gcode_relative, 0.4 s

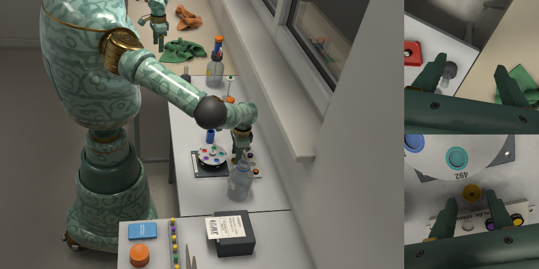R 434 -356 41, 0 0 -100, 25 97 1, 42. L 320 279 197, 0 1 -100, 0 100 1, 70. Camera -139 -1187 1004, 34 67 -66, 92 -38 8

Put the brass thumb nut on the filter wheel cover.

T1 G91 G1 X-0.6 Y0.3 Z-24.9 A0.2 B-0.4 C0.0 S39.0
